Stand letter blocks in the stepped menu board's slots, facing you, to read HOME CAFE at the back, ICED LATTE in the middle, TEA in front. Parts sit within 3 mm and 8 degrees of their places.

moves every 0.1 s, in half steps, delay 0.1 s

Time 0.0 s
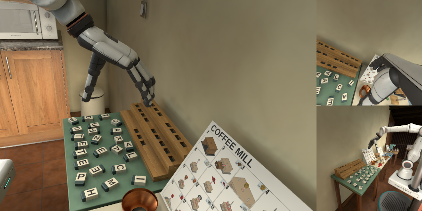C527 R480570398501600500599499515136t521485675i530648677m506649678r482650673l460647646e349510357

hold
R500494498
R500484498e500486500
R498470500e500468500
R498456500e500458500
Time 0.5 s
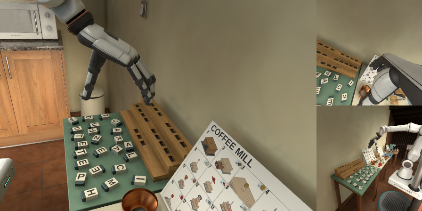C527 R480567398501600500599499515136t521485675i530648677m506649678r482650673l460647646e349509357

R500448498e500458500
R500448498e500458500
R500454498e500458500
R498458500e500458500
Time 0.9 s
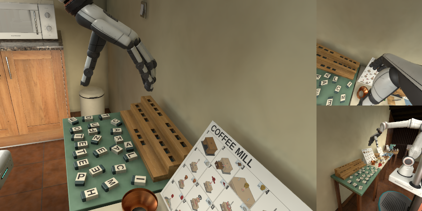C527 R480557398501600500599499515136t521485675i530648677m506649678r482650673l460647646e349500357

R498460500e500458500
R500458498e500458500
R500458498e500460500
R500458498e500460500
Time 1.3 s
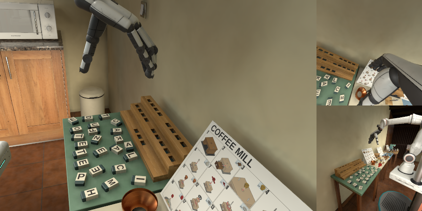C527 R480548398501600500599499515136t521485675i530648677m506649678r482650673l460647646e349491357

R498460500e500460500
R498466498e500460500
R500478498e500466500
R500492498
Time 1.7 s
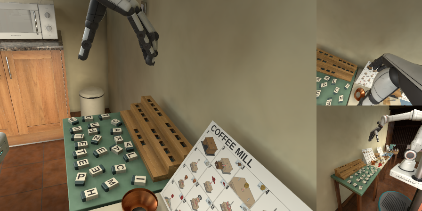C527 R479540398501600500599499515136t521484675i530648677m506649678r482650673l460647646e349482357

hold
hold
hold
hold
B499503503
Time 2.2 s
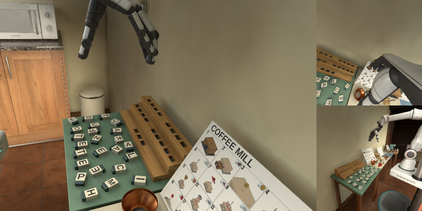C527 R480540398501600500599499515136t521484675i530648677m506649678r482650673l460647646e349480357

B497513514
B494528530
B490541545
B488548553
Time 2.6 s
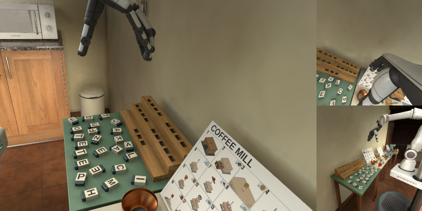C527 R476540409500600501598500520136t521485675i530648677m506649678r482650673l460647646e347480363

B488548553
B490540545
B493527531
B497512514
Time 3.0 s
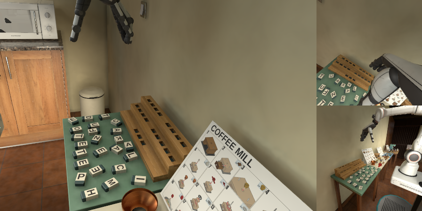C527 R458540448501600499594500534136t521484675i530648677m506649678r482650673l460647646e338480381

hold
hold
hold
hold
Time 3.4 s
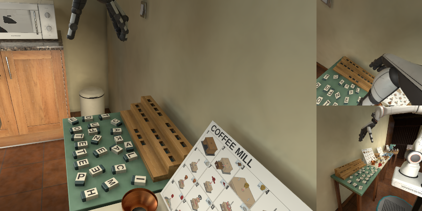C527 R455540452501600500593499536136t521484675i530648677m506649678r482650673l460647646e336480383

hold
hold
hold
Ri499500500m500491500r500498500
Ri496500500m500463493r500472500l501489505
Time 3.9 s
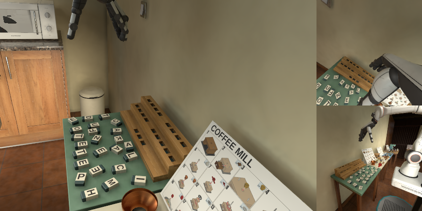C527 R455540452501600500593499536136t521484675i530648677m506649678r482650673l460647646e336480383

Ri493500499m501428466r501427480l505450508
Ri493500499m503427436r503413438l510415480
Rm503455443r503442426l509424439
Rr502481446l508463438
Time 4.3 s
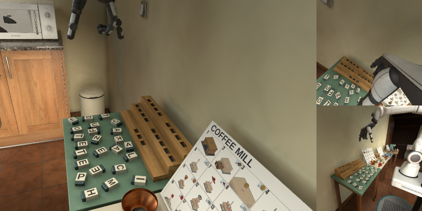C527 R455540452501600500593500536102t521484675i522648676m508568629r484562631l464572642e336480383

Rm500497490l501496461
Rm500499493r500501495l500501487
Rr500500498l501500494
Rr500501498l500500497
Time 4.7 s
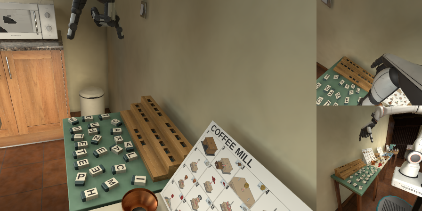C527 R455540452501600500593499536099t521484675i522648676m508562608r485557595l470555587e336480383

hold
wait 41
R500502498i500498501
R502512494498500498500t500506501i500487502
R506526490496500494500t500511501i500481502
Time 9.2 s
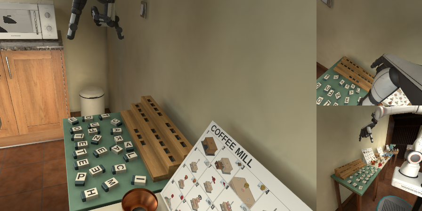C527 R455540452501600500593499536099t521484675i522647676m509561606r486557594l469556585e336480383

R511542484493498484500t500512501
R513554478491496474500t500513500i500490500
R513562476493492468500t500513500i500489500
R513566474495490464500t500513500i500488500
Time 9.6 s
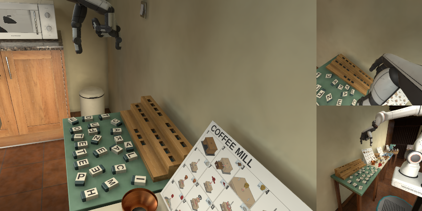C527 R458550448515599494592489539072t522500677i522627678m509561606r486557594l469556585e334481381

R517572471497488466500t500513500i500489500
R517574471499486472500t500512500i500488500
R517568473501486482500t500511500i500488500
R517562475502488488500t500510500i500488500
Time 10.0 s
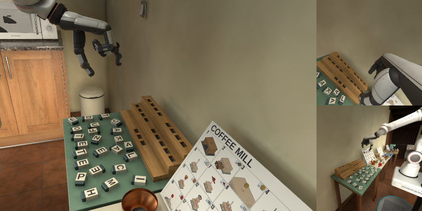C527 R463565443536593495583471548049t522516677i522611678m509561606r486557594l469556585e328483379

R519558473504490492500t500510500i500488500
R521566469506488498500t500510500i500494500
R525574465510488502500t500510500i500494500
R529576463512486508500t500510500i500496500
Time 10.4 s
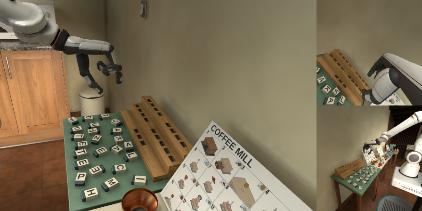C527 R468579438540592501577466554031t522529677i522600678m509561606r486557594l469556585e332481385

R529576463514486513500t500501500i500494499m500501499r500500499l501500499
R531576463517484517500t499499500i499498500m500501500r501500500l501500500
R531576463521482521500t500503500i499499500
R531574465523482523500i500497499m500500499l500500499
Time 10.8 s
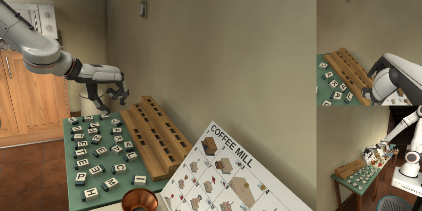C527 R473596431529594516574467559025t521532677i522596678m509562605r486557593l470556584e352479391

R529568469521482521500t500502500i500499500m500500501r499500500l500499500
R527564471521478521500t500501500l500500501
R525558473521474521500m500500501l500500501
R525558475519472519500t500501500
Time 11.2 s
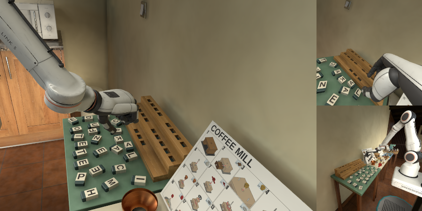C527 R478611425508593535569469566021t521536677i522596678m509562606r486557594l470555585e382485388

R525556477517468517500
R523554479515464517500
R523550483509458514500
R521546487506452512500
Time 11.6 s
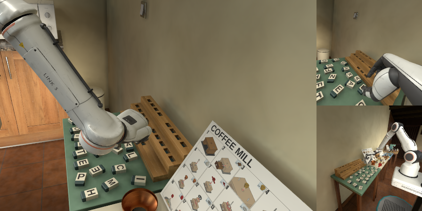C527 R482623421485588545553469579020t522537677i522596678m509562606r486557594l469555585e407501379

R516540491500450510500
R514534495494450506500
R512526498490448504500
R510522500484450503500
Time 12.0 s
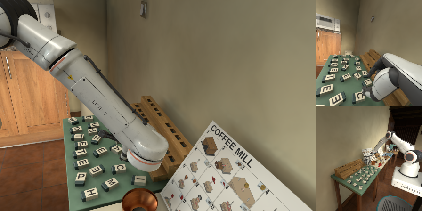C527 R485632418464587534522473594020t522537677i522596678m509562606r486557594l469555585e424522378

R506518504480450503500
R504512508478452501500
R502508508480460501500
R502504508482468499500
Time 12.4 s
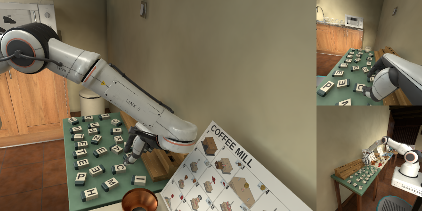C527 R486636417454589505486487598020t522537677i522596678m509562606r486557594l469555585e433537386

R500502506486476499500
R498500506490484500500
R498500502494492500500
hold
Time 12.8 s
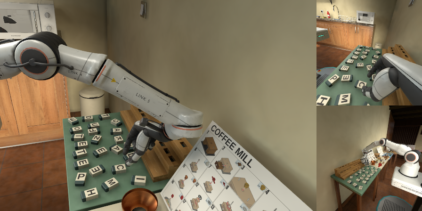C527 R486637417454588489470497595020t522537677i522596678m509562606r486557594l469555585e435543392

hold
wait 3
R496496502
hold
hold
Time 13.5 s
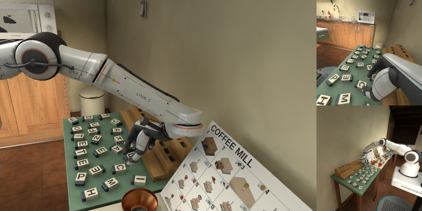C527 R486637417454588488470497595020t522537677i522596678m509562606r486557594l469555585e435543393

hold
R490520498500498498500
R486542497502496498500
R488546500
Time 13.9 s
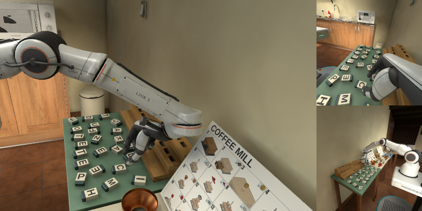C527 R486638417455588488470497595020t522537677i522596678m509562606r486557594l469555585e435543393

R496536500
R498524500
R498516500
hold
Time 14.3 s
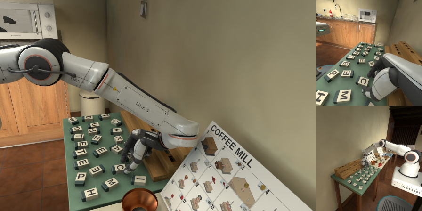C527 R484647417455588488468496595020t522537677i522596678m509562606r486557594l469555585e436547393

hold
hold
Rt500505500i500494500
hold
Rt499505500i500493500
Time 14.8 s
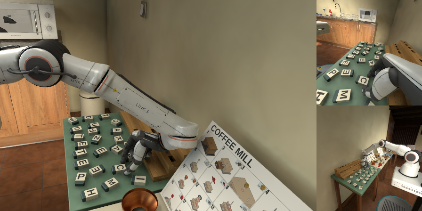C527 R485648417455589488468496595019t522538677i522595679m509562606r486557594l469555585e436548393

Rt499505500i500493500
Rt500501499i500496499
Rt500505499i501494498m500500498r500500498l501500498
Rt501509497i502491496m500499495r500500496l501501496
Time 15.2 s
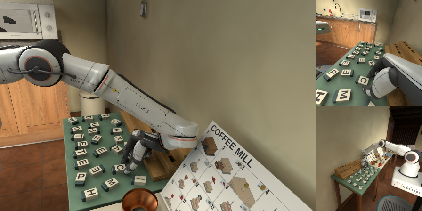C527 R485648417455589488468496595013t522541677i522589679m509562606r486557594l469555585e436548393

Ri501493498m500499495r500500496
R500490502500500496500t501510498i501492498m500500495r500500496l501501496
R502476506502500492500t500508499i500493499m500500495r500500496l501501496
R509458516507500482500t500506499i500494499r500501496
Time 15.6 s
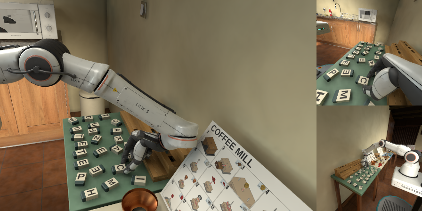C527 R485648417456589488468497595012t522542676i522589678m509561600r486557589l470556581e436547393

R517444527511500468500t500505499i500495499m500500496r500501496l500501497
R528428543518498453500m500501496r500501497l500501497
R538420557522498443500t501507498i501494498r500501497
R545418568524498437500t501508498i501493498m500501497l500501498
